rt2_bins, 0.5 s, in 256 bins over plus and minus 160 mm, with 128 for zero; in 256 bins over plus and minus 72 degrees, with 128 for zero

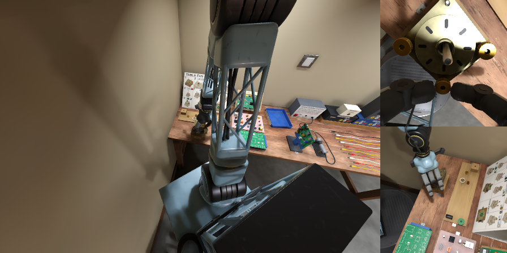R 418 -171 122, 0 0 -100, 7 -100 0, 16, tips 0 -21 158, 30 96 176, 0 18 161, -30 101 174. Base. Camera 5 167 835, 53 -29 -80, -49 -87 0

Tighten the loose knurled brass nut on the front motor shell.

0 136 130 127 128 128 128 224 128 128 128 128 146 116 128 128 127 128 142 117 128 128 128
